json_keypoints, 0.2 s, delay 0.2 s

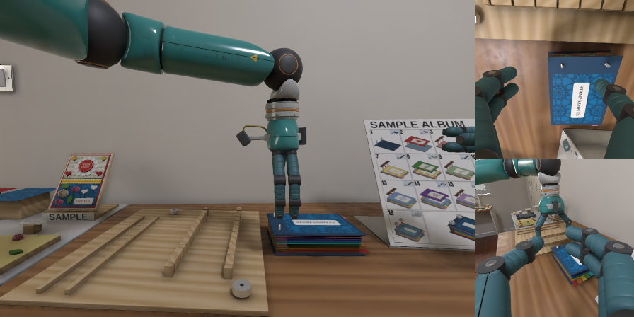R 631 -14 214, -21 98 0, 98 21 0, 26, tips 0 -22 145, 12 21 147, -12 21 146. L 569 233 103, 2 -2 -100, 86 52 1, 96, tips 0 59 146, 12 -54 147, -12 -54 147. Base. Head 36 4. Camera 173 53 213, 81 58 -8, 58 -81 0
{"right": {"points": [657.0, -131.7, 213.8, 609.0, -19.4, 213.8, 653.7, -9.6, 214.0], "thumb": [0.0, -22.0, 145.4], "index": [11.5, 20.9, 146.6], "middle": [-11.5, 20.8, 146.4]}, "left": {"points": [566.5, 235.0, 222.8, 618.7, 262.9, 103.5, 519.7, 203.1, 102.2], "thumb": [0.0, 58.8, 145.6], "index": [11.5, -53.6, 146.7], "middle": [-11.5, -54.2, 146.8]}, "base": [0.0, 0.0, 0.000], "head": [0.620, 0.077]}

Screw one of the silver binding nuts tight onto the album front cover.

{"right": {"points": [657.1, -131.5, 213.8, 609.0, -19.2, 213.7, 653.9, -9.4, 213.9], "thumb": [0.0, -22.1, 145.4], "index": [11.5, 20.6, 146.6], "middle": [-11.5, 20.9, 146.3]}, "left": {"points": [470.9, 228.9, 211.4, 512.2, 244.8, 91.7, 432.9, 210.0, 91.1], "thumb": [0.0, 46.8, 145.5], "index": [11.5, -34.5, 146.6], "middle": [-11.5, -35.3, 146.7]}, "base": [0.2, 0.2, 0.000]}
